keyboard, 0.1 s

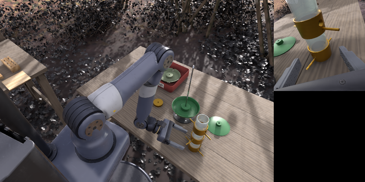R 178 834 470, 89 34 -31, -33 0 -95, 85. Base. Camera 881, -4 71 70, 100 6 0

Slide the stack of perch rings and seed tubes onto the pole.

> d10 f4 s3
